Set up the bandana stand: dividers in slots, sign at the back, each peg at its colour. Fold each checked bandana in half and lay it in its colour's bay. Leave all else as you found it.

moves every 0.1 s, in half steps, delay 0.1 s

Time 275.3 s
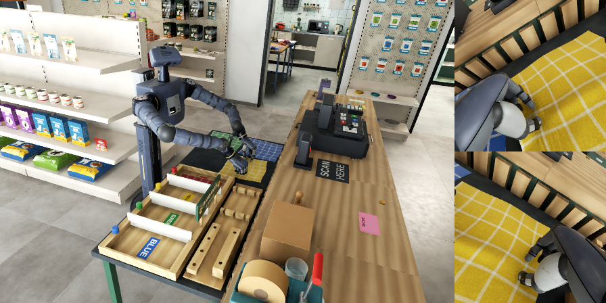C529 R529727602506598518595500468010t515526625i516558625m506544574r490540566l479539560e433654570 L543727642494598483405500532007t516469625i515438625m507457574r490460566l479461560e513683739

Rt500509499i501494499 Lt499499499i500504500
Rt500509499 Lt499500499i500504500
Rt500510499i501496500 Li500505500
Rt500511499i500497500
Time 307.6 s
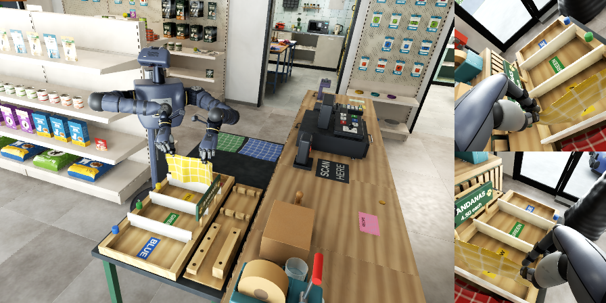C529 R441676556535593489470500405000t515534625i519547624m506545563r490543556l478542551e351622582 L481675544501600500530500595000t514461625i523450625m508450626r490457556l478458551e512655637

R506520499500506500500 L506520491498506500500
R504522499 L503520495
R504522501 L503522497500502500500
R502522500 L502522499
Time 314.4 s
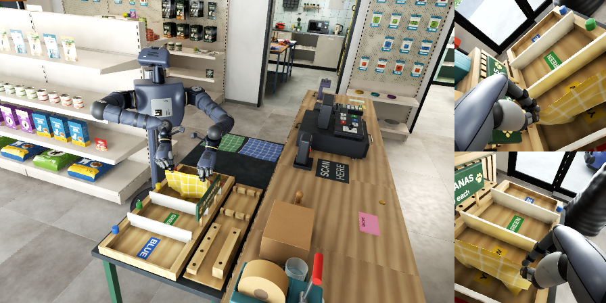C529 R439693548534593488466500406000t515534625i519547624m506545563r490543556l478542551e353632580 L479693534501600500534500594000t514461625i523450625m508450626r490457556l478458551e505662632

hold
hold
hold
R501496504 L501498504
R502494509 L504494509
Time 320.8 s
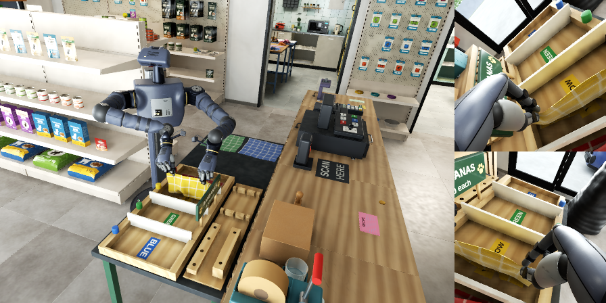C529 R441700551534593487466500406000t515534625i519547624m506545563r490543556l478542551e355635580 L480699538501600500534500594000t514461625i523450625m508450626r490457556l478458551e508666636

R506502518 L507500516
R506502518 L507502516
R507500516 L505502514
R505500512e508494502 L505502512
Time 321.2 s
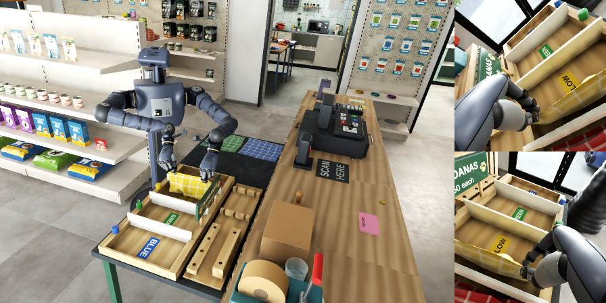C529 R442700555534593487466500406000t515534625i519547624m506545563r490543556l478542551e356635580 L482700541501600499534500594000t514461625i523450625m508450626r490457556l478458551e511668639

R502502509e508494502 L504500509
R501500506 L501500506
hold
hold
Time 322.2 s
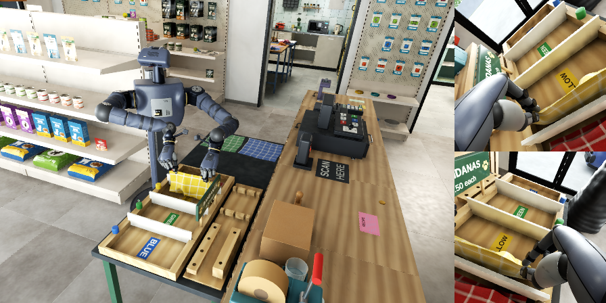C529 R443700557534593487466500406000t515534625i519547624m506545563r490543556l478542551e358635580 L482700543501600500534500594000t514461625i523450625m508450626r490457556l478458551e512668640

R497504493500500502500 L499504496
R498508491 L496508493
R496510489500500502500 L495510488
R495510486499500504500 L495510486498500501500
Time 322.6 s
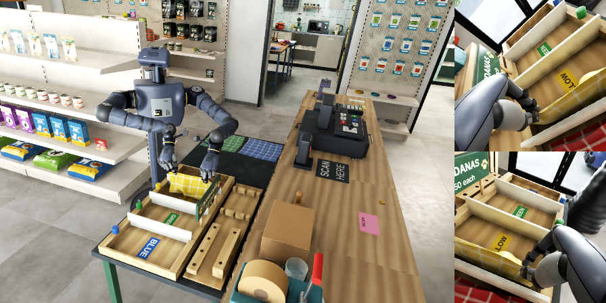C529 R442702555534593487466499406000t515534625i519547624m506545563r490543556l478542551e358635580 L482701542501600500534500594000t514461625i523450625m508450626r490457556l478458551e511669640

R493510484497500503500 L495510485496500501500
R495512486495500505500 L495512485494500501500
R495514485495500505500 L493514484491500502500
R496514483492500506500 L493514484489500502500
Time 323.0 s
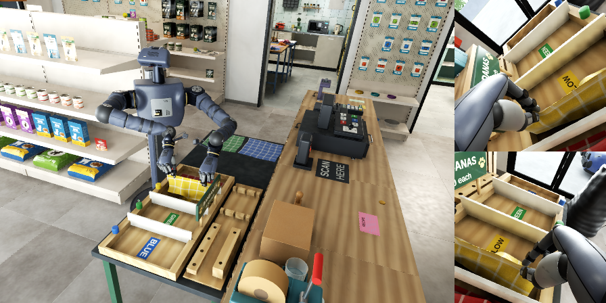C529 R441704552530594485466496406000t515534625i519547624m506545563r490543556l478542551e358636580 L481704538501600496534503594000t514461625i523450625m508450626r490457556l478458551e509670638

R494512482492500506500 L494514482489500502500
R494512482492500506500 L494514482491500502500
R494512482493500504500 L496514483491500502500
R494514482490500506500 L496514483491500502500
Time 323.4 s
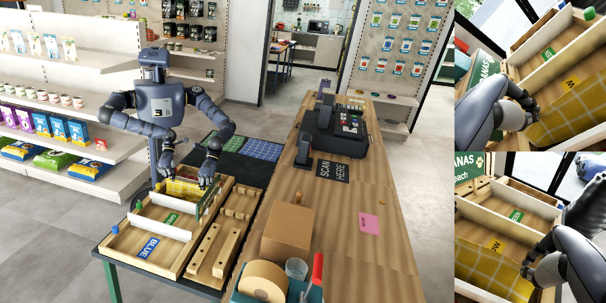C529 R440707548526594480466490406000t515534625i519547624m506545563r490543556l478542551e360638580 L479707534499599490533510594000t514461625i523450625m508450626r490457556l478458551e508673638

R494514482490500506500 L493514484489500504500e497508497
R496512483491500504500 L493514484489500504500
R495512485493500504500e512504501 L495514485491500502500
R493514484493500504500e512504501 L494512482491500502500
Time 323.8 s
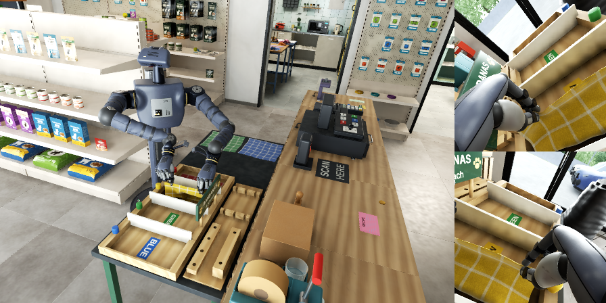C529 R439710544523594474467482407000t515534625i519547624m506545563r490543556l478542551e361639580 L478710531497598482533518593000t514461626i523450625m508450626r490457556l478458551e507675638

R493514484491500504500e510506500 L494512482491500504500
R493514484491500502500 L493516484491500504500
R493512484491500502500 L493514484491500504500
R493514484491500504500 L493514486491500502500
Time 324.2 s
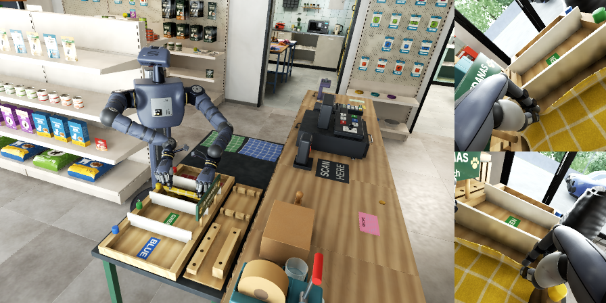C529 R437713540521593468467476409000t515534625i519547624m506545563r490543556l478542551e363641580 L477713527495597476533524591000t514461626i523451625m508450626r490457556l478458551e504677637

R493514484491500504500 L493514484489500502500
R493514484491500504500e500520500 L495514485489500504500
R493514484491500502500e498526500 L495514485491500504500e490514498
R493512484491502502500e497528497 L493514484491500502500
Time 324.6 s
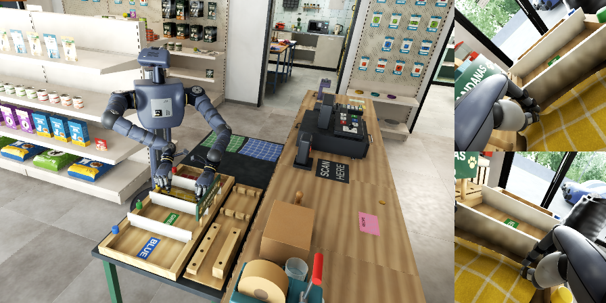C529 R436716537518591462468469410000t515534625i519547624m506545563r490543556l478542551e364644580 L476716523492595469532531589000t514461626i523451625m508450626r490457556l478458551e502680637

R493508486491502502500e500522498 L493508484491500502500
R494512490493500503500e498526500 L494514490493500503500e492510498
R498508491493500503500e496522499 L498508491495500503500e490506498
R499504494496500501500e492516500 L499504494
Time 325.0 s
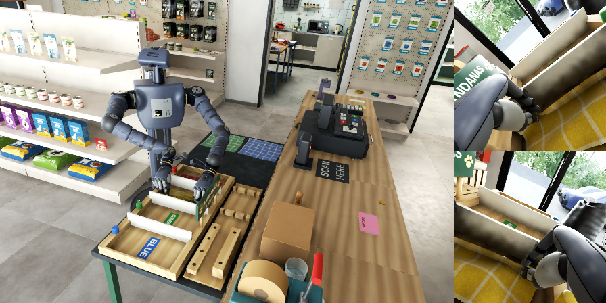C529 R435718533516589457468464412000t515534625i519547624m506545563r490543556l478542551e363649580 L474718520491593465532536588000t514461626i523451625m508450626r490457556l478458551e500682636

L499502498
R498500500
hold
hold
R500498502 L500496502
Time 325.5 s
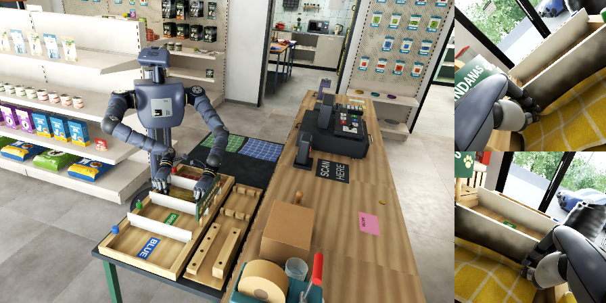C529 R434719533516588456468462413000t515534625i519547624m506545563r490543556l478542551e362651580 L474719519490593464531537587000t514461626i523451625m508450626r490457556l478458551e499682636

R500494502 L500494502
R500490500 L502490500
R500488500 L502488500
R498484500500500498500 L500484498
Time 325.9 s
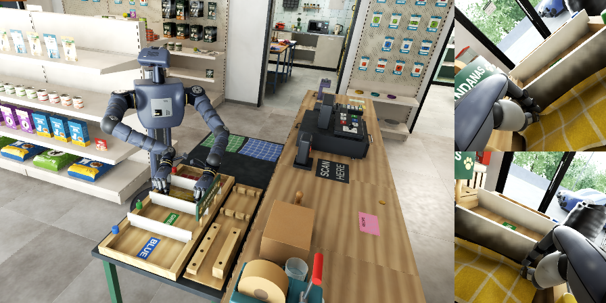C529 R434717533516588456468462413000t515534625i519547624m506545563r490543556l478542551e362651580 L474717519490593464531537587000t514461626i523451625m508450626r490457556l478458551e499682636

R499482498499498498500 L499482498
R499480498 L498480500
R500482500 L498482500500500502500
R500484500500500498500 L500484498
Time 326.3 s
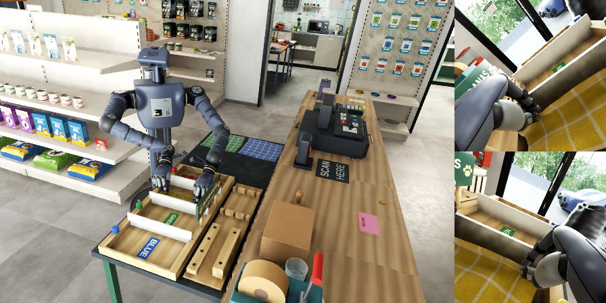C529 R434713532517588456469462413000t515534625i519547624m506545563r490543556l478542551e360649579 L474714519490593464531537587000t514461626i523451625m508450626r490457556l478458551e500680635

R499488498 L500488498
R497494497498500500500 L499494498
R499500498 L497498497498500500500
R499504498 L499504498
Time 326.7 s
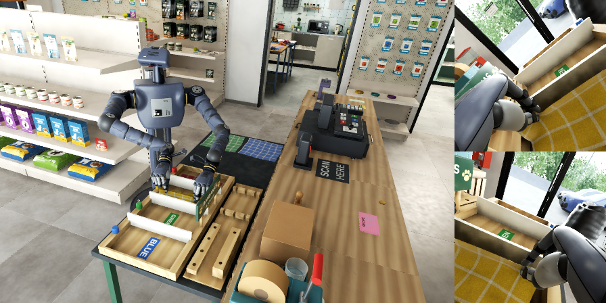C529 R434712532518588455469462413000t515534625i519547624m506545563r490543556l478542551e359648579 L474712519489593464531538587000t514461626i523451625m508450626r490457556l478458551e500679635

R499508498498500500500 L500508498498500501500
R499512498 L500512498
R500512498498500501500 L499512498
R500512500 L500514500498500500500
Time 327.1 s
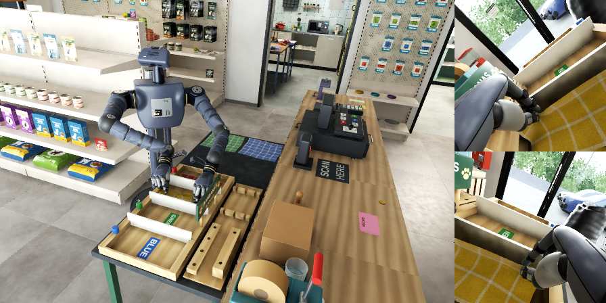C529 R434713531518587454468461413000t515534625i519547624m506545563r490543556l478542551e360649579 L474714518489592463531539587000t514461626i523451625m508450626r490457556l478458551e499680635

R500512502 L500514502
R500514502 L501514502
R500512502e504504501 L500512500
R500514502498500500500e506504501 L500512500
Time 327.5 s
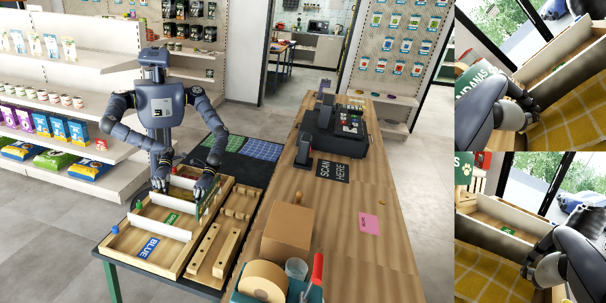C529 R434716532517587454469460414000t515534625i519547624m506545563r490543556l478542551e360651579 L474716518489592462531540587000t514461626i523451625m508450626r490457556l478458551e498682635

R500512500e506504501 L500512502498500501500
R502512500 L500512502
R500510500 L500510500
R500506502 L500506500
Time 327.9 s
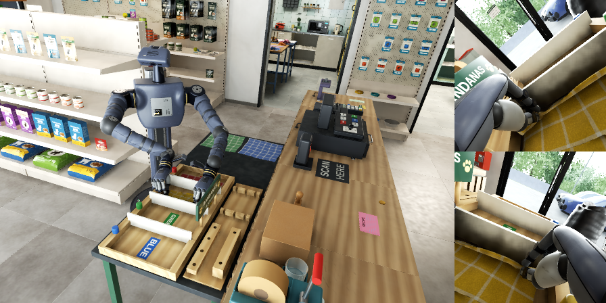C529 R434719532518586453469460414000t515534625i519547624m506545563r490543556l478542551e362652580 L474719518488591461530541586000t514462626i523451625m508450626r490457556l478458551e498683636

R498504500 L500504500
hold
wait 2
Rt501511497i500493497m500500501r500500501l501499501 Lt503476490i498510496m497510494r500500501l500500501
R500498502t501505498i499502500m500499505r500498503 L500500502t502488495i500501499m498501497r500502503
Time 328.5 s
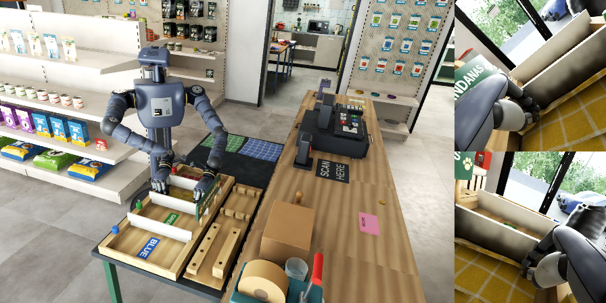C529 R434720532518586453469460414000t515534625i519547624m506545563r490543556l478542551e362653580 L474720518488591461530541586000t514462626i523451625m508450626r490457556l478458551e497683636

Rt500499499i497512501m500499509r500498506l501497505 Lt501502498i502487502m499491499r500501505l501502505
Rt501497500i498515501m500501508r500498509l501498508 Lt501508499i500486501m499487500r500502505l501503507
Ri498514501m500500506 Lt500510500i500486500m499488500r500501504
Ri499507501m500499503 Li500495499r500500502
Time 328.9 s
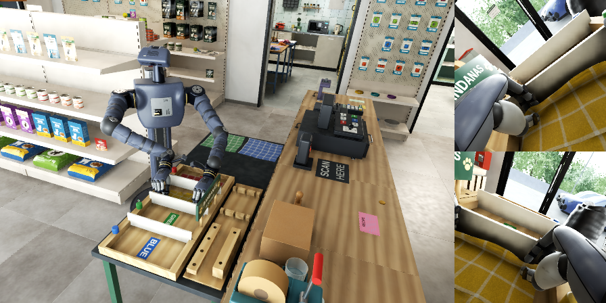C529 R434720532518586453469460414004t515533624i516558625m506545572r490540563l479539557e362653580 L474720518488591461530541586010t515465624i524439626m507440625r490459561l479461557e498683636

Rm500499502l500500501 Lt500502500i500499499m500498500r500500502l500500502
Lr500500502
R502500500 Li500501500m500499501r500500502
R501500502 L500498502m500499501r500500502
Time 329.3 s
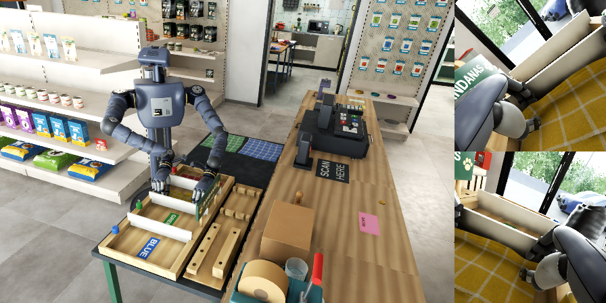C529 R434719532518586453469460414007t515531624i515563626m506544574r490540566l479539559e362653580 L474720518488591461530541586017t515469624i524437625m506438625r490459564l478461559e498683636

R501500504 L501498504
R501500504 Lr500501501
R501500504 L501500504
R503500505 L501500504
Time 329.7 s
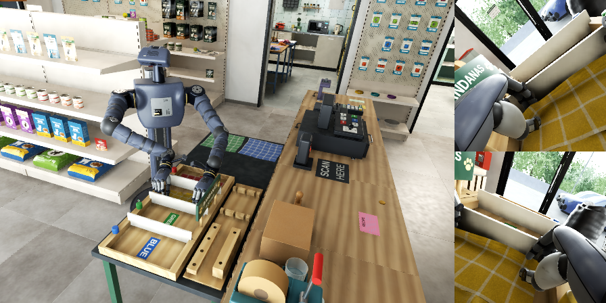C529 R434719532518586453469460414008t515531624i515563626m506544574r490540566l479539559e362653580 L474720519488591461530541586017t515469624i524437625m506437626r490460566l478461559e498683637

R501500504 L503500505
R501498504
R501498504 L501498504
R501496504 L501496504
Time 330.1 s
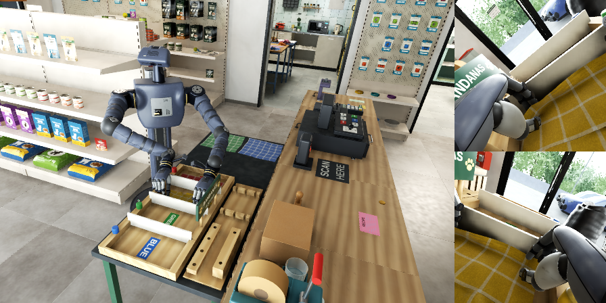C529 R435719533518586453469460414008t515531624i515563626m506544574r490540566l479539559e362653580 L474720520488591461530541586017t515469624i524437625m506437626r490460566l478461559e499684637

R501494504 L501494504
R501488504 L501490506
R501486504 L501488506500502500500
R503486505501498502500 L503486505
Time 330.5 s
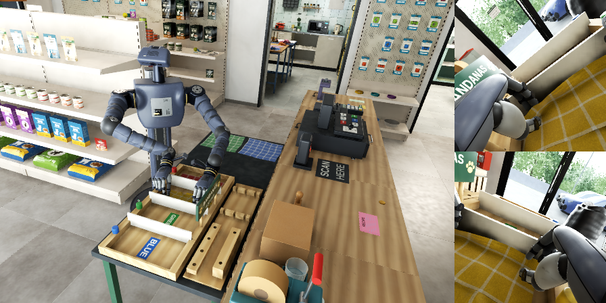C529 R435718534518586453469460414008t515531624i515563626m506544574r490540566l479539559e362652580 L475718521488591461531541586017t515469624i524437625m506437626r490460566l478461559e500684638

R505490505503494503500 L501488504504502499500
R507492504505490503500 L499492504507504497500
R507496504509488504500 L497496503511504498500
R509500504513486505500e492482498 L495500503511506498500
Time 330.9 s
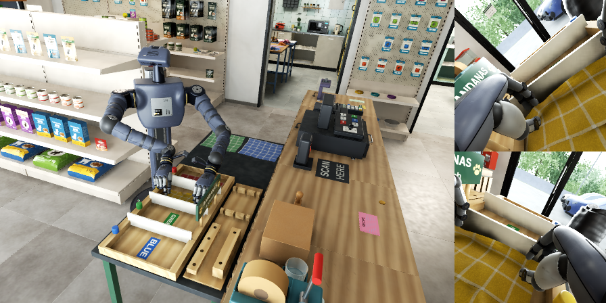C529 R436716535518588456474462411008t515531624i515563626m506544574r490540566l479539559e361650579 L475716522488593464533537587017t515469624i524437625m506437626r490460566l478461559e501682638

R509502504513484505500 L495502503513506499500
R510502502513484505500 L497502503513506499500
R510500502514484503500 L497500503511506498500
R510500502514484503500 L497502505511506498500
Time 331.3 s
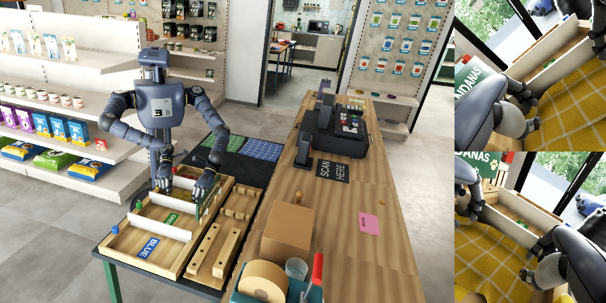C529 R438716536519593467486470406008t515531624i515563626m506544574r490540566l479539559e359648579 L474717523488596473537529588017t515469624i524437625m506437626r490460566l478461559e500680635

R509502504513486505500 L497502505513506497500
R511502505511486505500 L497502503513506497500
R510502502509488504500 L495502503509506498500
R506500501507492504500 L498500501506504499500
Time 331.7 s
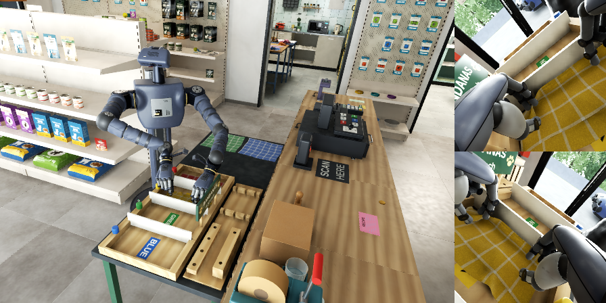C529 R440717538519596478497478402008t515531624i515563626m506544574r490540566l479539559e358646579 L473717524488598482541521589017t515469624i524437625m506437626r490460566l478461559e497677632

R504500501504494501500
hold
R498500500500500500500
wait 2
R500504502 L500502502
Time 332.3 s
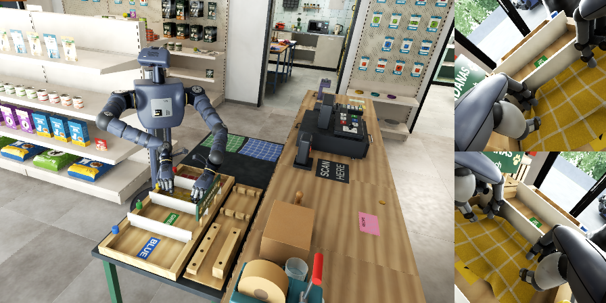C529 R441717538518596481500481402008t515531624i515563626m506544574r490540566l479539559e357646579 L473717524488598484543519588017t515469624i524437625m506437626r490460566l478461559e496676631

R500508502 L500508502
R501516502e504500501 L501514504498500501500
R501520502 L503518505
R501518502 L503520505498500501500
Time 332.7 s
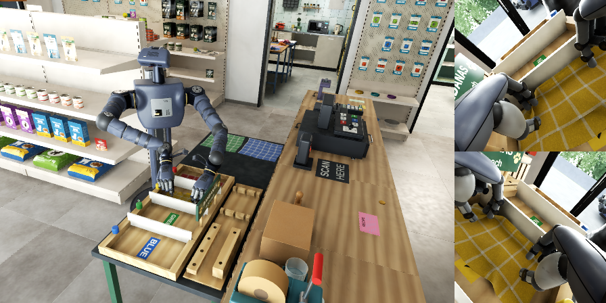C529 R441719538518597481500481402008t515531624i515563626m506544574r490540566l479539559e358646579 L473719525488598484542520588017t515469624i524437625m506437626r490460566l478461559e497677632

R501516502 L501516502498500501500
R500514500 L500514502
R500510500 L500510500
R500506500 L500508500
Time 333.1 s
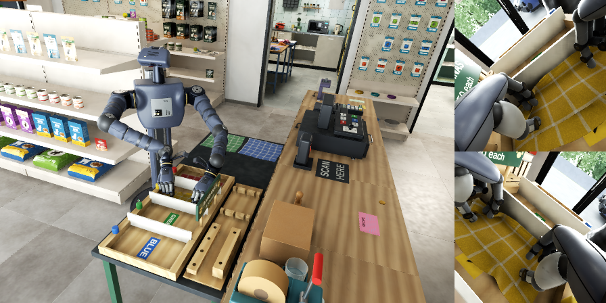C529 R441723538518596481500481402008t515531624i515563626m506544574r490540566l479539559e359648579 L473722525487598482542521588017t515469624i524437625m506437626r490460566l478461559e497679633

R500504500 Lm500501500
hold
R500502500 L500504500
hold
Lt500501501
hold
R500502500
R501502502502500500500 L501504502
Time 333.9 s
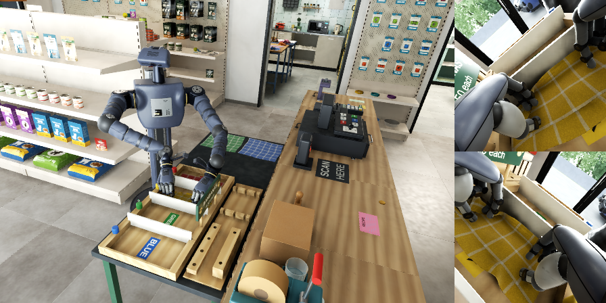C529 R441723538518596481500481402007t515531624i515563626m506544574r490540566l479539559e359649579 L473723525487598482542522588016t515468624i524437625m506438626r490460566l478461559e496680633

R501502504 L503504505502500499500t500502500
R503502507504500501500t499498500 L503504507
R504502507504500499500 L502504509505500497500
R504500507504500499500 L504504511t500504501
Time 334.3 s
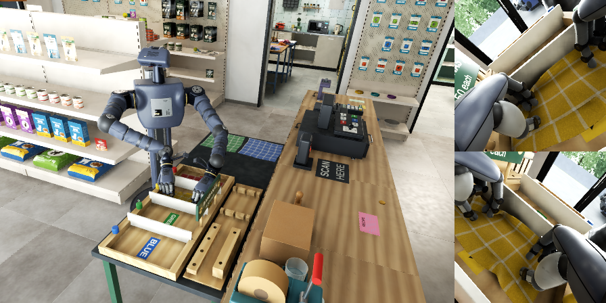C529 R441724540518597483500483401006t515532624i515563626m506544574r490540566l479539559e359649579 L474723526488598484542520588015t515467624i524437625m506438626r490460566l478461559e497680633

R504502507504500501500 L504504509504500499500
R504502507504500501500t500497501 L506504510504500499500
R504502509504500499500 L504504509505500497500t500505501
R502502509504500499500 L504504509505500497500t500505501
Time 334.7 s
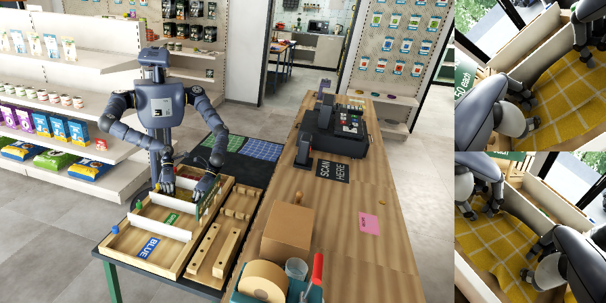C529 R442724541518597486500486401007t515531624i515563626m506544574r490540566l479539559e359649579 L475723529489598487543517589015t515467624i524437625m506438625r490460566l478461559e498679634

R503502507504500501500 L504504509505500497500t500506501m500499500
R504502507504500501500 L504504509504500499500
R504502507504500501500 L504504509504500499500
R503502507 L504504509504500499500t500505501
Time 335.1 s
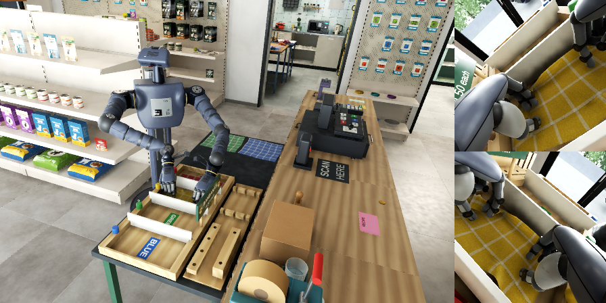C529 R443724543518598489500489401007t515531624i515563626m506544574r490540566l479539559e360649579 L475723530491599489543514589017t515469624i524437625m506437625r490460566l478461559e500679635

R503502505502500500500 L503504507
R501502502502500499500 L501504504502500499500
R501502502 L501504502m501499500
hold
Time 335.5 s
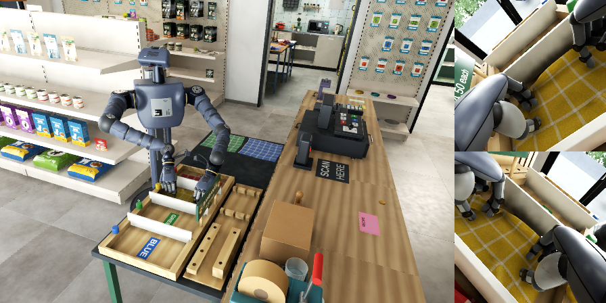C529 R443724544518598490500490400007t515531624i515563626m506544574r490540566l479539559e360649579 L476723532492599491543512590017t515470624i524437625m506437625r490460566l478461559e500679635

Rt499497501
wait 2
R500498498 L500502500t500503501
R500496498 L500498500m499499501
R500488498t500498500 L500490500
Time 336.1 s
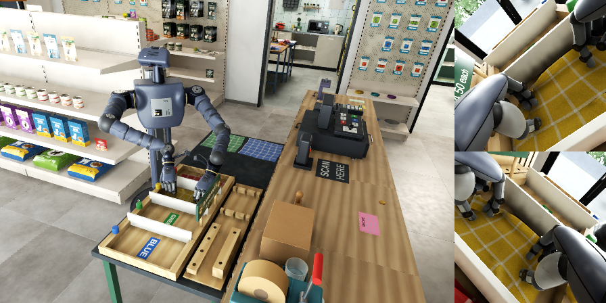C529 R443724544518598491500490400008t515530625i515563626m506544574r490540566l479539559e360649579 L476723532492599491543511590018t515470625i524437625m507437625r490460566l478461559e500679635

R500482500t500497500i500503500 L500484500t500506500i500496500m499496500
R498478500498502500500t501494499i500507500e500482500 L500478500t500507500i500493500m500493500e508486500
R495480497496504499500 L499478498498500501500t500504499
R493482494494506499500 L498482491494498501500i500496500
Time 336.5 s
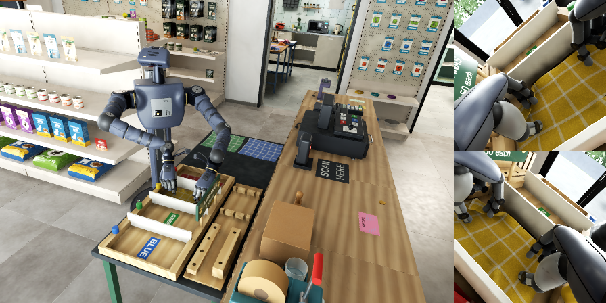C529 R443720544519598489499489401015t515525625i515567626m506544574r490540566l479539559e359647579 L476720532492599491543511590030t515477625i524432625m506431626r490460566l478461559e501677635

R492486490492510498500t500499500 L499486487491496502500
R491488488490512498500 L497488485491496502500
R488488489488512497500 L497488485491496502500
R486488489486514497500 L497488485489494502500
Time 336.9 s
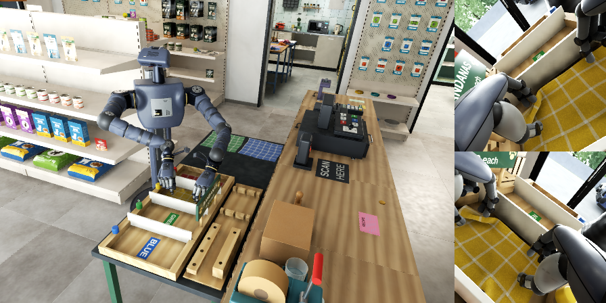C529 R441717542519597482492484402019t515523624i515570626m506544574r490540566l479539559e359646579 L475717529491598485541517590033t515477624i524430625m506429626r490460566l478461559e502677635

R487490487489514495500 L497488487489494502500
R489492487489514495500 L497490485489494502500
R489490487488514497500 L497490485489496502500
R488490489488514497500 L495490485489496504500
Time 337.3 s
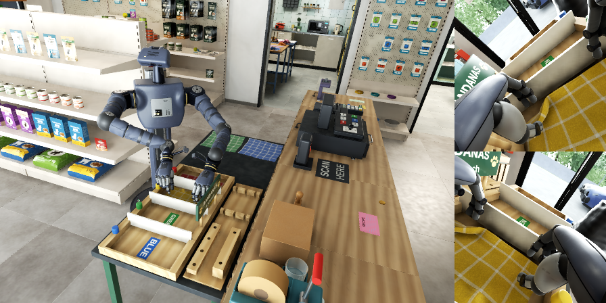C529 R439715538520594472481475405019t515523625i515570626m506544574r490540566l479539559e359646579 L475715525490597477537524590033t515477624i524430625m506429626r490460566l478461559e502677635

R488490489488512497500 L497488485489496502500
R488492489488512497500e506494501 L497490487491494502500
R490492489490512498500 L497490487491496502500
R494492492492510498500 L496494489493496503500
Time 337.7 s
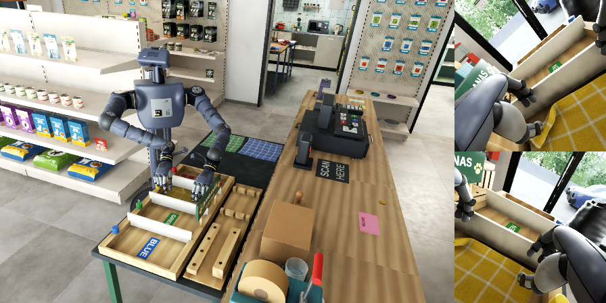C529 R436713536519591462472468409019t515523625i515570626m506544574r490540566l479539559e360646579 L474712522490595470533531589033t515477624i524430625m506429626r490460566l478461559e501678635

R495494495494506499500 L497494493496498501500
L499498498
hold
hold
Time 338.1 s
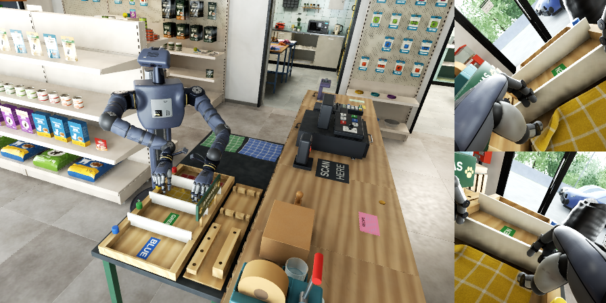C529 R435712534518589459468465412019t515523625i515570626m506544574r490540566l479539559e361646579 L474711520489594468532534588033t515477624i524430625m506429626r490460566l478461559e501679635

L500502502502500500500t500502500i500497500m500497499
L499504504504502501500
L497506505508504500500t500502500m500498500
L497506505510506500500
L496508507512508503500
